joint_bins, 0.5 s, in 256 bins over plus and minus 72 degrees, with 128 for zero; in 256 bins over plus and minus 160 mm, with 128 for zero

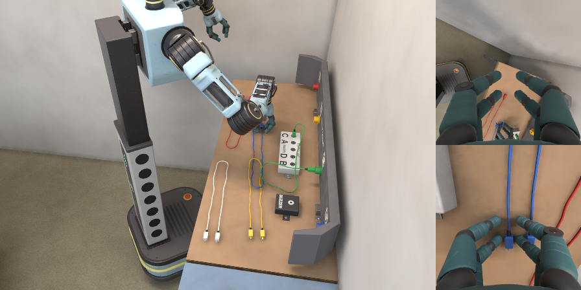R joints 31 42 -60 101 47 -84 -102, 404 -182 15, 0 0 -100, -88 47 0, 22, tips 19 -19 131, 19 19 131, -19 19 131, -19 -19 131. L joints 16 56 -15 138 -130 101 37, 422 257 249, 41 1 -91, 90 -17 40, 22, tips 19 19 131, 19 -19 131, -19 -19 131, -19 19 131. Torso joints 842. Base. Camera -302 -1285 1062, 31 68 -66, 91 -42 -2

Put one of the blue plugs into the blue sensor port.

128 128 128 128 128 128 128 12 128 133 128 128 125 128 128 125 128 128 132 128 128 128 128 128 128 128 128 50 128 128 128 128 128 128 128 128 128 128 128 128 128 128 128 128
